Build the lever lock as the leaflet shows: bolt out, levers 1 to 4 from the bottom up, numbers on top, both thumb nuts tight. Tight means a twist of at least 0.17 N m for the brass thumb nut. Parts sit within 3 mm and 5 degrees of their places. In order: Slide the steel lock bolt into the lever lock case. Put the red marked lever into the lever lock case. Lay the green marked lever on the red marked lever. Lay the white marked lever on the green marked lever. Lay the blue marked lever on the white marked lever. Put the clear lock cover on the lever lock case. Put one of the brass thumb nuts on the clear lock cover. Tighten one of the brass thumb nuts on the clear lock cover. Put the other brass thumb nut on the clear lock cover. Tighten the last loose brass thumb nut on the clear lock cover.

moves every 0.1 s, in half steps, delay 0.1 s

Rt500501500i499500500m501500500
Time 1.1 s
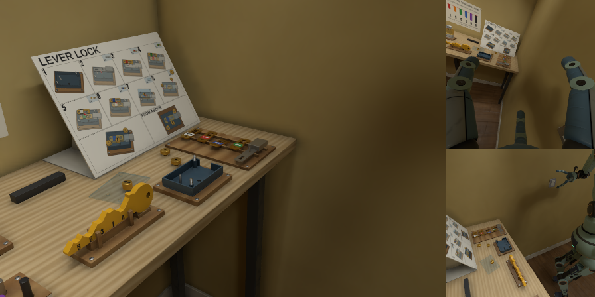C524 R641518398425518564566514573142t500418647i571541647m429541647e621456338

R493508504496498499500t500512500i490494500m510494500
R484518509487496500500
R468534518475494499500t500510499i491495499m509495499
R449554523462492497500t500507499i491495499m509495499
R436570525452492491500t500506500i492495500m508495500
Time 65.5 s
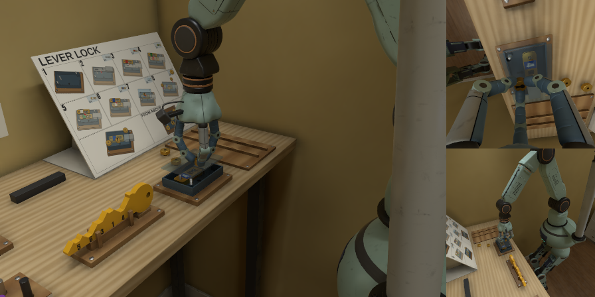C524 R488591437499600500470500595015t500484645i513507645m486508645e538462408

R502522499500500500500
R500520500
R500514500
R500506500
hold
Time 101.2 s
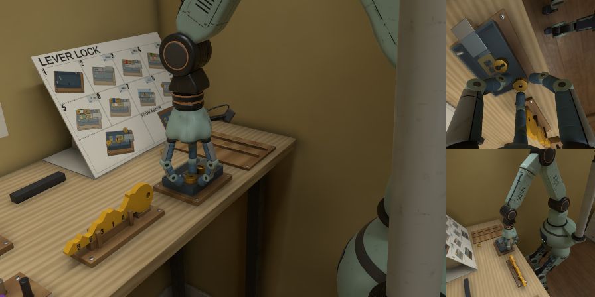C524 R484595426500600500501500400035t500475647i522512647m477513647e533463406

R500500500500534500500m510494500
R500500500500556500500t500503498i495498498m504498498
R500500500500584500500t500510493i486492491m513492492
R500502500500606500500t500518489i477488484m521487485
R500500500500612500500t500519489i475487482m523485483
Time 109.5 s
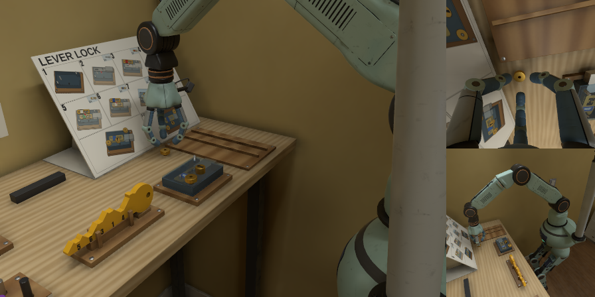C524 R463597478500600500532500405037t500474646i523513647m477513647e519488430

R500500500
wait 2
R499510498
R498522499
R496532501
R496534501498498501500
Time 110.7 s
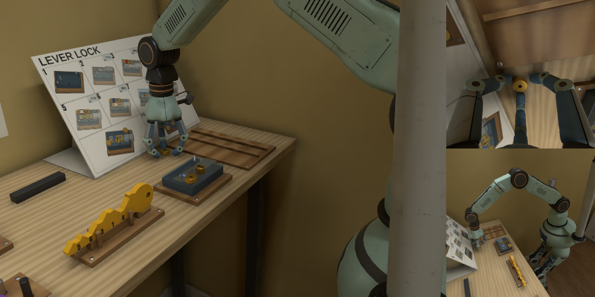C524 R462605478500600500532500405036t500474646i523513646m477513647e517493432

R500502500t500511500i491495500m509495500
R500498500t500502500i496498499m504498499
Rt500507498i489494496m510494496
Rt500511495i484491492m516491492
Rt500513495i484491492m516491492
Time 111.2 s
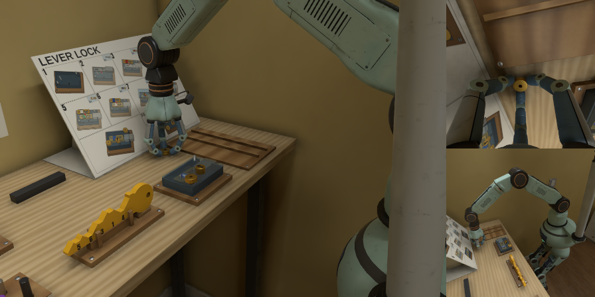C524 R462605478500600500532500405022t500480645i516509645m484509645e517493432

Ri486492493m514492493
hold
hold
R503482495
R506462492500496500500
R512438484500488500500
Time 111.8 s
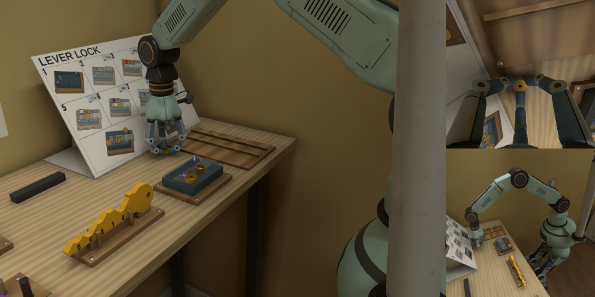C524 R462603478500600500532500405019t500482645i515509645m485508645e518492432

R520422475500478500500
R536426458500470500500
R550446442499466498500
R559472431499466498500
R562492426500468500500
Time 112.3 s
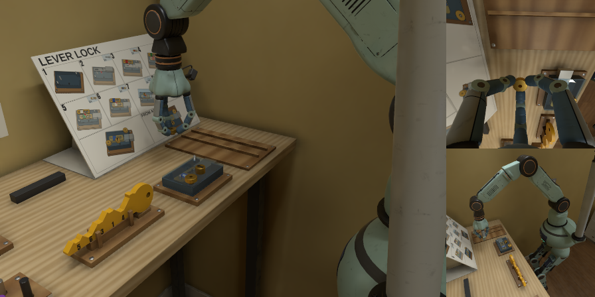C524 R470586469500600500552500415019t500482645i515509645m485508645e527476423

R554504436500478500500
R540508453499488498500
R523510472
R510508491
R502506499
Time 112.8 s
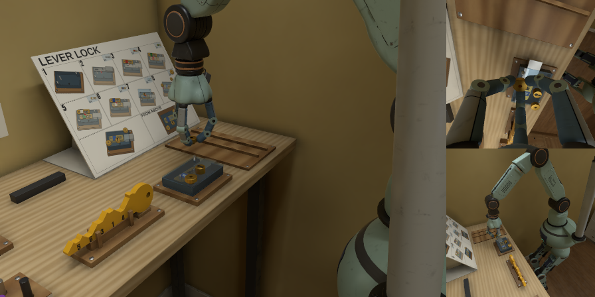C524 R483586454500600500567500426019t500482645i515509645m485508645e535466414

R500502500
hold
hold
hold
R501510502
R502520501
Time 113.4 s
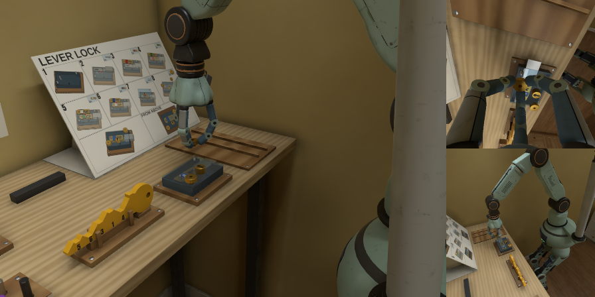C524 R483587453500600500567500425019t500482645i515509645m485508645e535466415

R502522501
R502522501
R502520501
R502516499
R500512500
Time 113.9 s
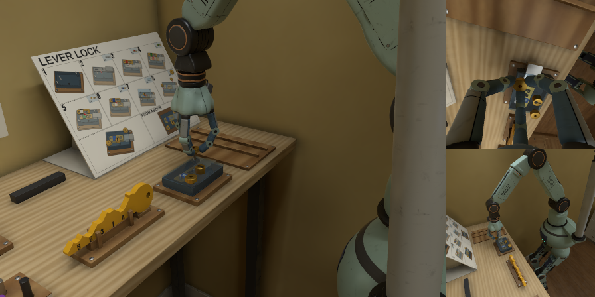C524 R484592454500600500567500425019t500482645i515509645m485508645e533468417

R500510500
R500506500
hold
hold
R500500500500524500500t500513494i484491491m517491490
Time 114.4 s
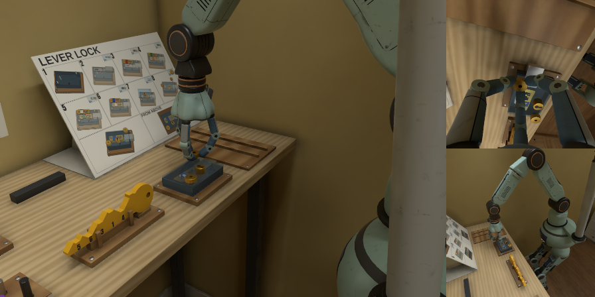C524 R484595454500600500567500425019t500482645i515509645m485509645e532469417

R500500500500554500500t500515493i481490489m520489488
R500500500500582500500t500515492i480489488
R500502500498600501500
R500502500498606501500
R500500500499610498500
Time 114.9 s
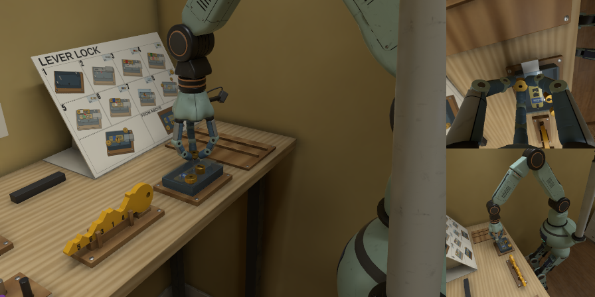C524 R484595454500600500516500401019t500483645i515509645m485509645e532469417

R500500500499610498500
R500502500498610501500i479490488m520487488
R500500500498610501500
R500500500500612500500
R500502500500610500500
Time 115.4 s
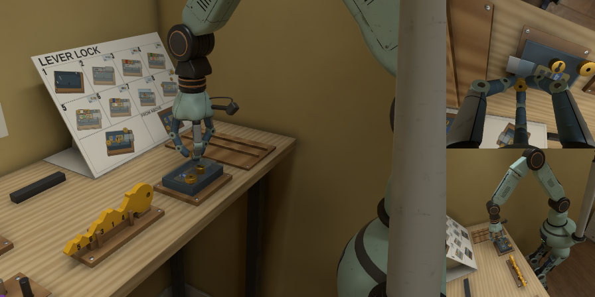C524 R484595454500600500423500436019t500483645i515509645m485509645e531469418

R500500500498610501500
R500502500498610501500
R500502500499610498500
R500500500499610498500
R500502500498608501500
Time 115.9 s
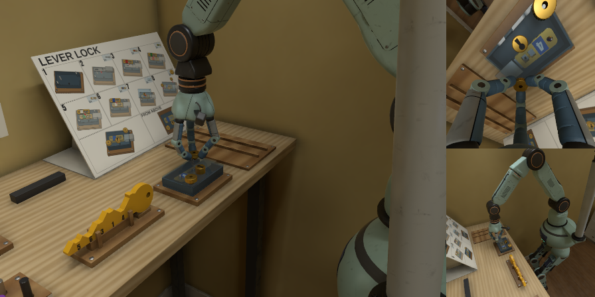C524 R484595454500600500407500535019t500483645i515509645m485509645e531469417

R500502500498610501500
R500500500500612500500
R499502498500610500500
R499502498500610500500
R500502500500610500500
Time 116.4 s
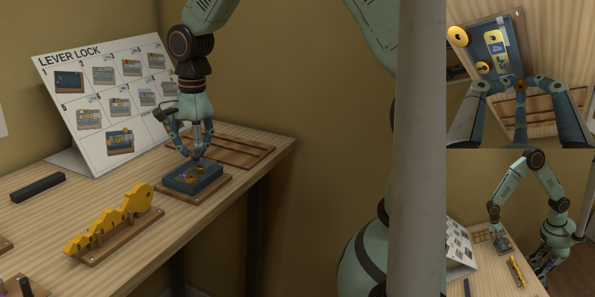C524 R484595454500600500484500599019t500483645i515509645m485509645e531469417

R500502500498610501500
R500500500498610501500
R500502500500610500500
R500502500500610500500
R500500500500610500500
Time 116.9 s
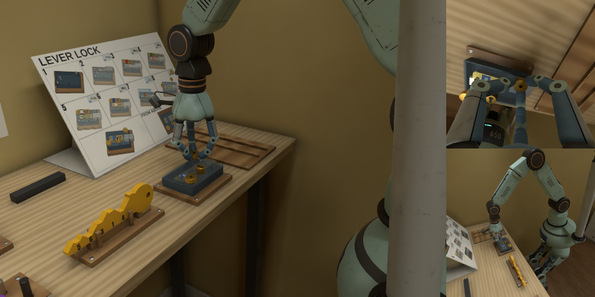C524 R484595454500600500577500564019t500483645i515509645m485509645e531469417

R500502500498610501500
R500502500498606501500
R500502500499590498500
R499502498499568498500
R500502500500536500500t500514494m521488487
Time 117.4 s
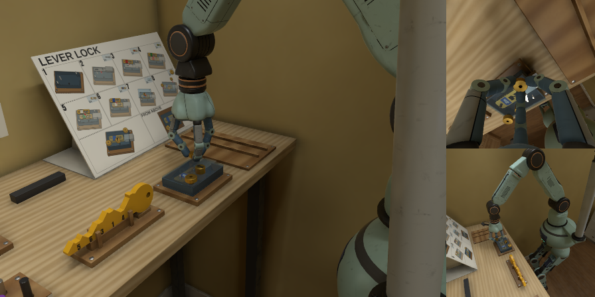C524 R484595454500600500596500472019t500483645i514509645m485509645e531469418

hold
hold
R500502500500500500500t500511495i484492492m516490491
Rt500504498i494497497m506497497
Rt500499500i501501500m499500500
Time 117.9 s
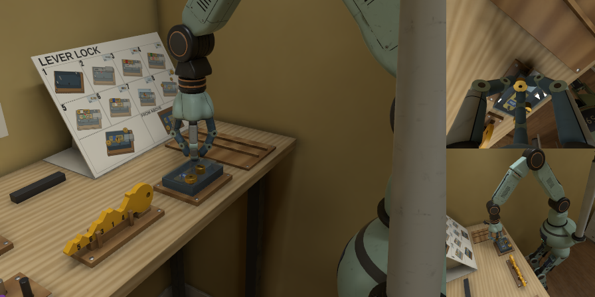C524 R484595454500600500590500456019t500482645i515509645m485509645e531469418

Rt500497500i502502500m497501500
Rt500496500i503502500m496502500
hold
Ri502501500m497502500
Rt500498501i503501501m497502501
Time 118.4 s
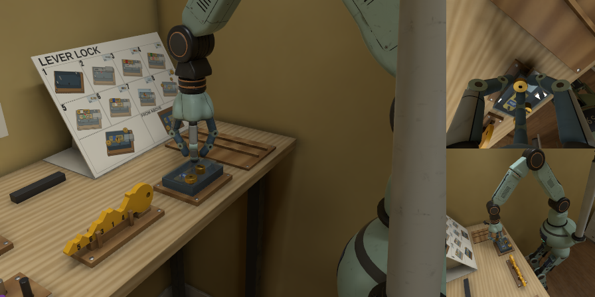C524 R484595454500600500590500456028t500478646i518511645m481511646e531470418

Rt500497501i503501501
Ri503501501m498501501
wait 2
R500496500500474500500i501501500m499500500
R498492501500446500500
R498494499500420500500
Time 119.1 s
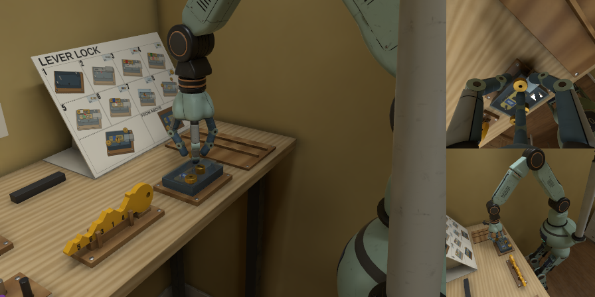C524 R484595454500600500595500469035t500475646i522513646m478513647e531469417

R499498498500400500500
R500500500502392501500
R501500502501390502500
R500500500500390500500
R500500500500390500500
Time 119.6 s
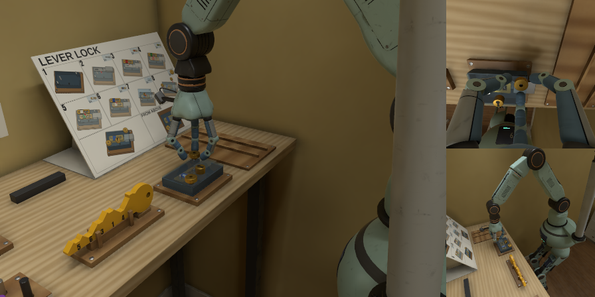C524 R483594453500600500580500560035t500475646i522513646m478513647e532469417

R500500500500390500500
R500500500502392499500
R500500500502390501500
R500500500500390500500
R500500500500390500500
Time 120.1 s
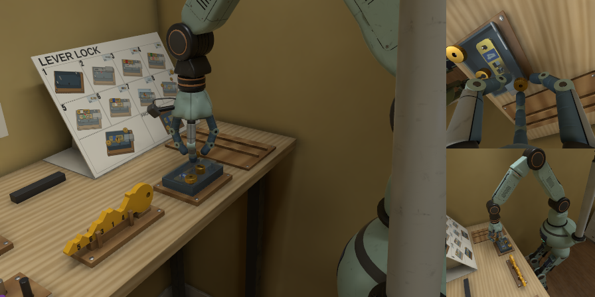C524 R483594453500600500488500599035t500475646i522513646m478513647e532469417

R500500500500390500500
R500500500500390500500
R500500500500390500500
R500500500500390500500
R500500500502392499500
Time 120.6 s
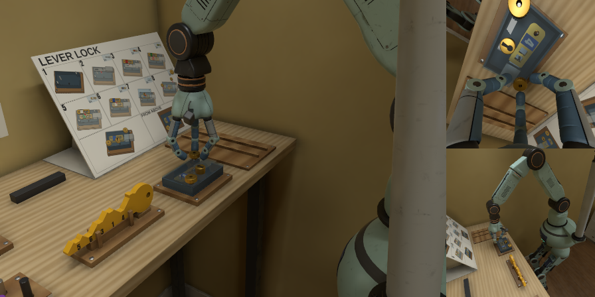C524 R483594453500600500408500539035t500475646i522513646m478513647e532469417

R500500500502390499500
R500500500500390500500
R500500500500390500500
R500500500500390500500
R500500500500390500500
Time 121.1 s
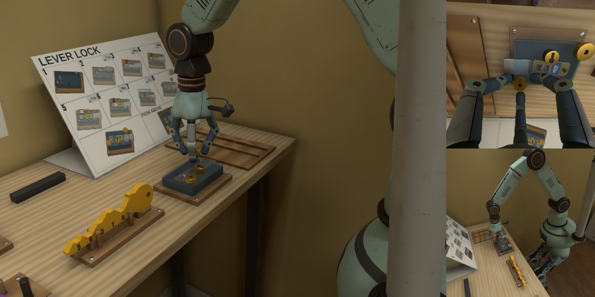C524 R483594453500600500420500440035t500475646i522513646m478513647e532469417

R500500500501392502500
R500500500501390502500
R500500500502390499500
R500502500502390499500
R500502500500394500500
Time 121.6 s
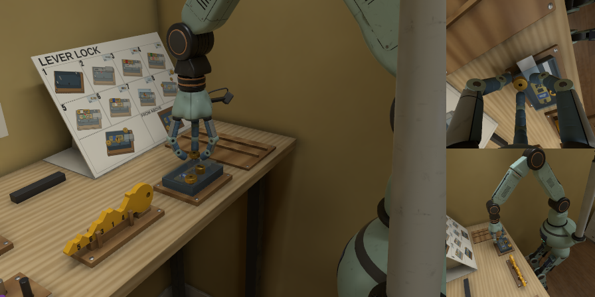C524 R483594453500600500512500401035t500475646i522513646m478513647e532469417

R500502500500412500500
R500502500501434502500
R500500500501464502500
R500500500500488500500
R500500500
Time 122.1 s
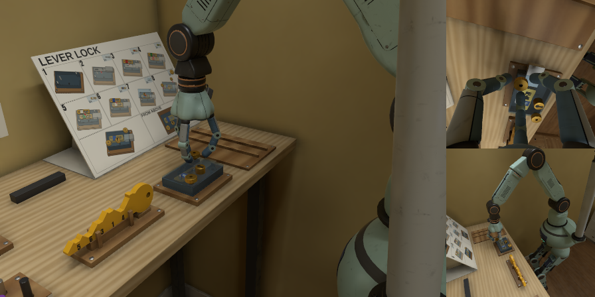C524 R483595453500600500567500426035t500475646i522513646m478513647e532469417

hold
Rt500506500i496497500m505497500
R502500499500506500500t500512500i490494500m510494500
R502500501500512500500m510494500
R501500502500530500500t500501499i498499499m503499499
R500500500500554500500t500506496i493496495m508495494
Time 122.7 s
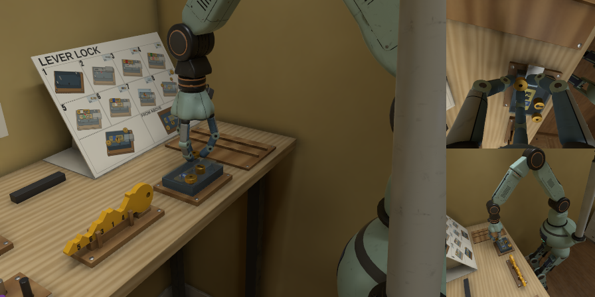C524 R483595454500600500564500423021t500482648i517510647m484509648e532469417

R500502500500580500500t500513492i484491489m516490488
R500500500499600498500t500516491i480489487m520487486
R500498500499608498500i481490489m518487488
R500498500500608500500
R500498500498610501500
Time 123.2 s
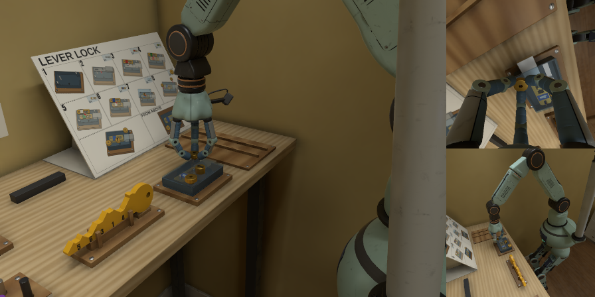C524 R483595454500600500492500400019t500483645i516508645m486509645e531469417

R500498500498612501500
R500498500500610500500
R500498500500608500500
R500498500500608500500
R500498500498610501500
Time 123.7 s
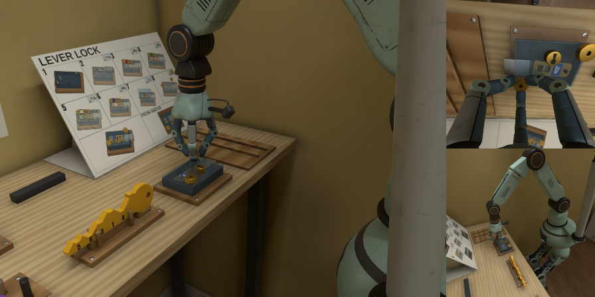C524 R483595454500600500410500457019t500483645i516508645m485509645e531469417

R500498500498612501500
R500498500500610500500
R500498500500608500500
R500498500498608501500
R500498500498610501500
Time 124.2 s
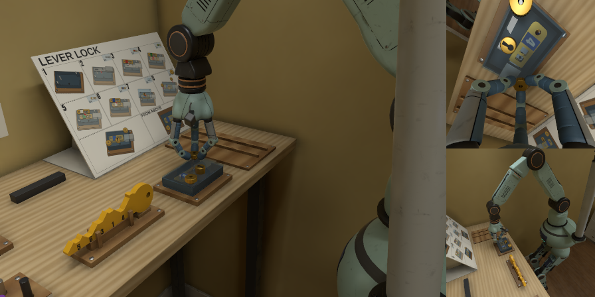C524 R484595454500600500417500556019t500483645i515508645m485509645e531469417

R500498500500610500500i481491489m517486488
R500498500500610500500
R500498500498608501500
R500498500498610501500
R500498500500610500500
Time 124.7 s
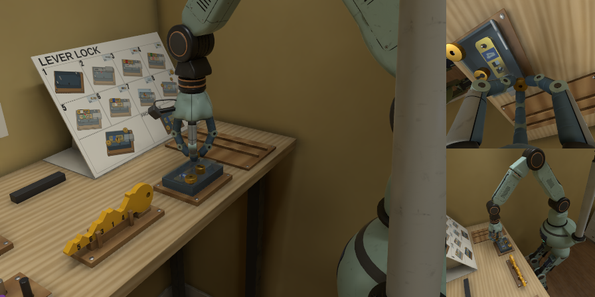C524 R484595454500600500507500600019t500483645i515509645m485508645e531469418

R500498500500610500500
R500498500500608500500
R500498500500608500500
R500498500498608501500
R500498500498610501500
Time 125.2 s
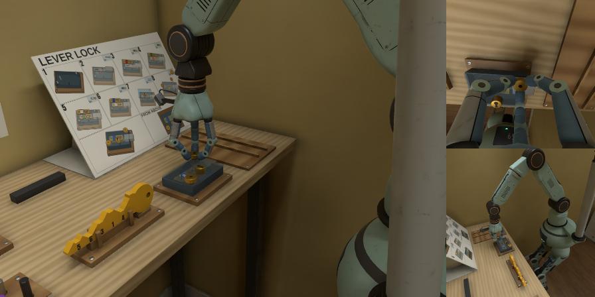C524 R484595454500600500589500545019t500482645i515509645m484508645e531469417

R500498500500606500500
R500498500500588500500i483490489
R500498500500564500500
R500498500499536498500
hold
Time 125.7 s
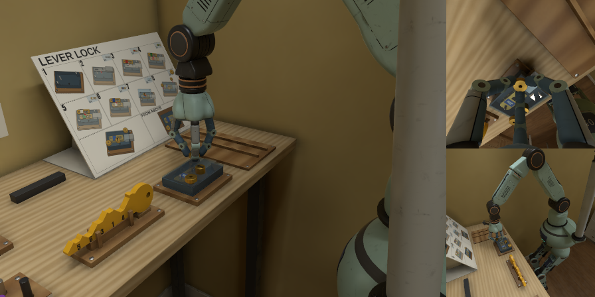C524 R484595454500600500592500461019t500482645i515509645m484508645e532469417

R500498500500502500500
hold
Rt500512495i487492493m514491492
Rt500504499i495497498m505497498
Rt500499500i501501500m499500500
Rt500497500i503502500m497501500
Rt500496499i504502499m496502499
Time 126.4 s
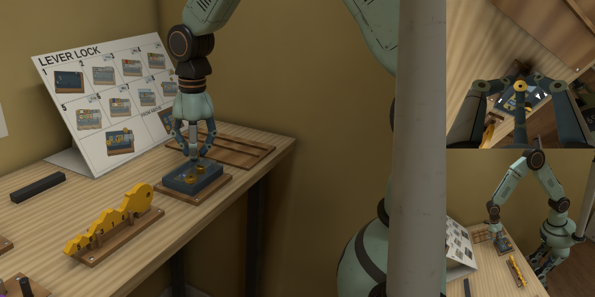C524 R484595454500600500590500455021t500481646i516509645m484509646e531469417

hold
Ri502501500m497502500
Rt500498501i502501501m498502501
Rt500497501i503502501m498502501
Ri503501501
Ri502501501m499501501
hold
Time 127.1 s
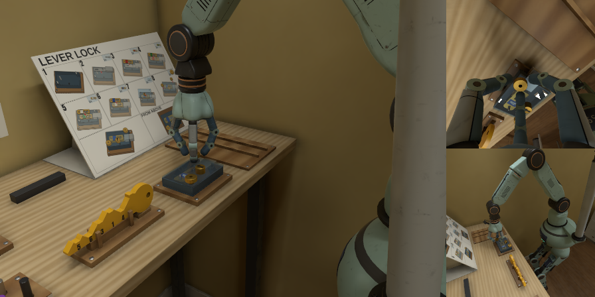C524 R484595454500600500590500456034t500475646i522512646m478512646e532469417

hold
R500498500500474500500
R500496500500446500500
R500498500500420500500
R500500500500400500500
R498500501501392502500
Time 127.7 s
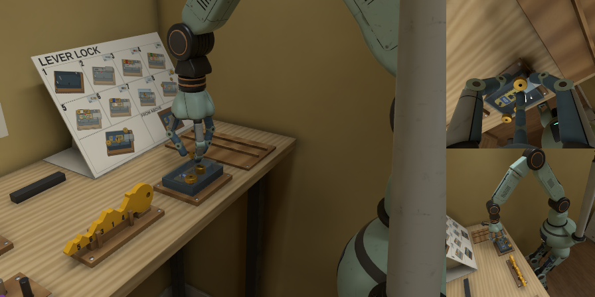C524 R484594454500600500600500491035t500475646i522513646m478513647e532469417

R498500501501390502500
R500500500502390499500
R502500499502390499500
R500500500500390500500
R500500500500390500500
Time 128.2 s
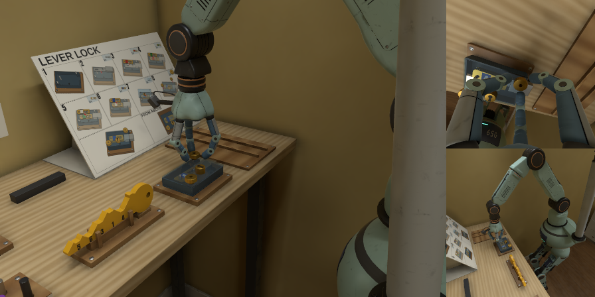C524 R484595454500600500558500582035t500475646i522513646m478513647e532469417

R500500500500390500500
R500500500500390500500
R500500500500390500500
R500500500500390500500
R500500500500390500500
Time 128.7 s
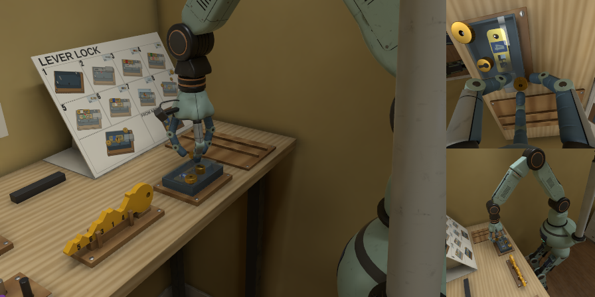C524 R484595454500600500458500591035t500475646i522513646m478513647e532469417

R500500500501390502500
R500500500501390502500
R500500500502390499500
R500500500502390499500
R500500500500390500500
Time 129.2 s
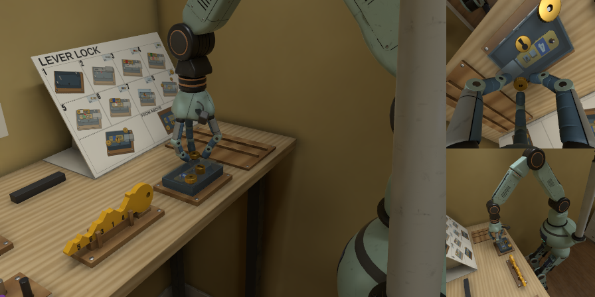C524 R484595454500600500400500509035t500475646i522513646m478513647e532469417

R500500500500390500500
R500500500502390499500
R500500500502390499500
R500500500500390500500
R500500500500390500500
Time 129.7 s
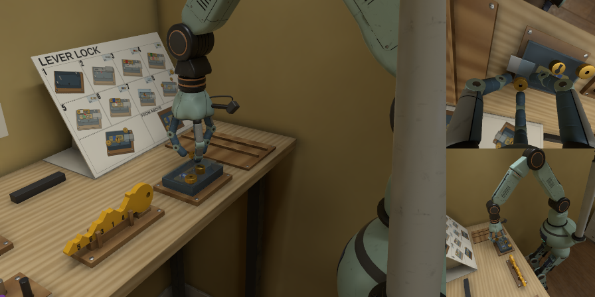C524 R484595454500600500442500419035t500475646i522513646m478513647e532469417

R500500500501392502500
R500500500501390502500
R500500500502394499500
R500502500502410499500
R500502500500434500500
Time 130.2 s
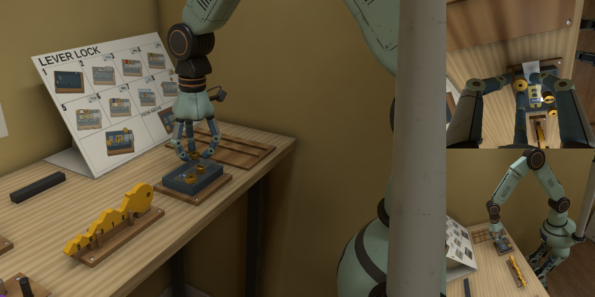C524 R484595454500600500540500408035t500475646i522513646m478513647e532469417

R500502500500464500500
hold
R500500500
hold
Rt500505500i495498500m506497500
R500500500500504500500t500511500i490495500m511494500
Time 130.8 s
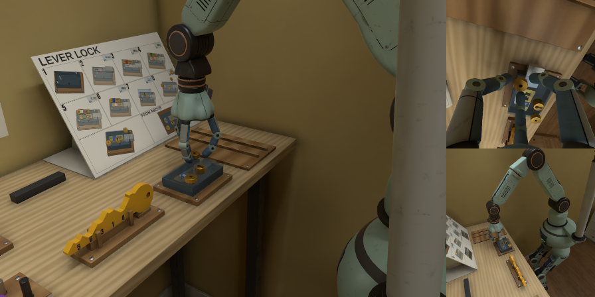C524 R483595454500600500567500426035t500475646i522513646m478513647e531469417

R500500500500512500500t500511500i490494500
R500500500500532500500t500502499i497498499m504498498
R502500499500554500500t500505497i492495495m510494494
R502502501500580500500t500510494i485492491m515490490
R501500502498600501500t500513494i484493491m516489490
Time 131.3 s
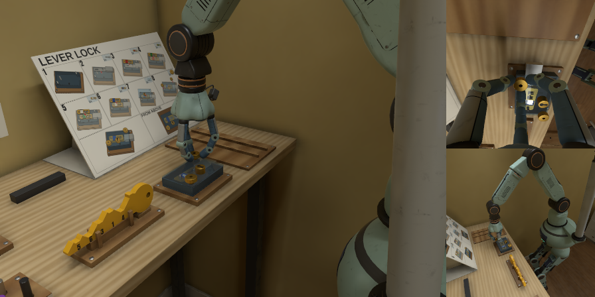C524 R484595454500600500547500412021t500481646i516508646m485510647e532469417

R501498502498606501500t500513494i483493491m517488489
R501498502500608500500t500514493i481492489m519487488
R500498500500610500500t500515492i480490488m520486486
R500498500500610500500
R500498500498608499500
